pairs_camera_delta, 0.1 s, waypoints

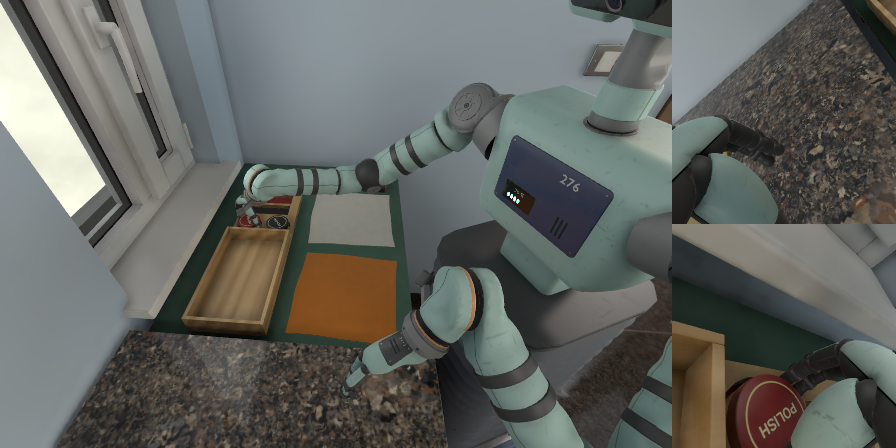R -260 -10 959, 0 75 66, -71 -46 53, 69, tips 12 0 104, 18 81 105, 4 81 106. L 65 237 498, 1 75 66, 95 -22 24, 81, tips 13 10 103, 18 -89 104, 3 -90 105. Base. Camera 663, 0 -75 -66

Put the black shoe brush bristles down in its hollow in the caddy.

R: position x=+0 y=+0 z=+0 rotation rx=-0.3 ry=+0.1 rz=+0.9 grip=+8 thumb thumb_x=+0 thumb_y=-5 thumb_z=+0 index index_x=+0 index_y=+4 index_z=+0 middle middle_x=+0 middle_y=+4 middle_z=+0 | L: position x=+0 y=+0 z=+0 rotation rx=+0.0 ry=+0.0 rz=+0.0 | base forward=+0 left=+0 turn_left=+0.0
